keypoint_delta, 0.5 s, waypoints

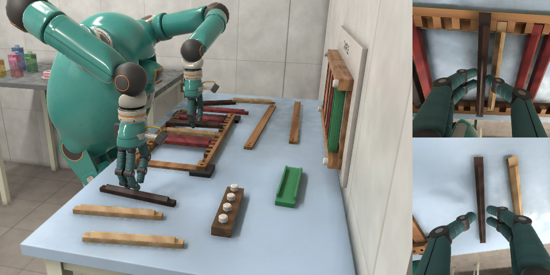R -157 412 808, 0 100 0, -35 0 -93, 19, tips 0 -19 146, 12 17 147, -12 17 147. L -35 412 1239, 3 100 0, -23 0 -97, 11, tips 0 15 145, 12 -13 146, -12 -13 146. Base. Camera 458, 0 35 94, 100 -1 0

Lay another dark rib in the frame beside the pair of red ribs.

R500515500504501506498500494t500497500i500504500m500504500 L497505499506501516501500493t500490497i500507497m500507498
